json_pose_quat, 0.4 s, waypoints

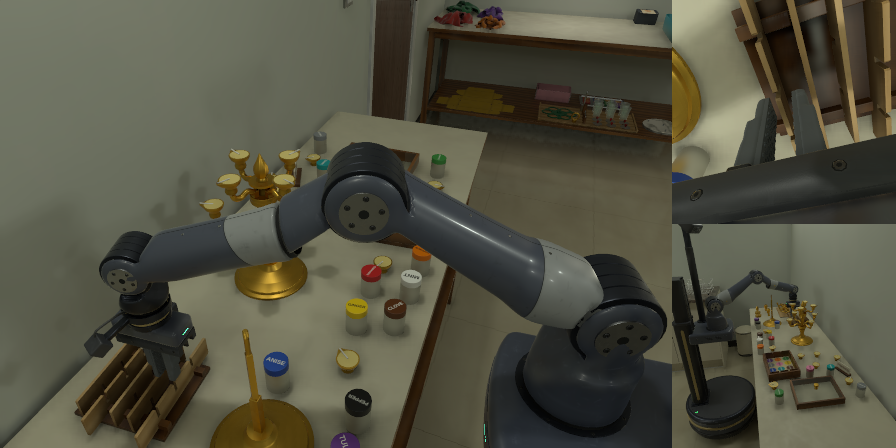R 683 142 77, 0 0 -100, 100 0 0, 17. Base. Camera 264 566 729, 24 -79 -57, -96 -29 0
{"arm": {"position": [0.683, 0.142, 0.077], "rotation": [0.000, 0.706, 0.708, -0.003], "gripper": 0.017}, "base": [0.000, 0.000, 0.000]}

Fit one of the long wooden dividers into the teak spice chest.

{"arm": {"position": [0.677, 0.145, 0.023]}}
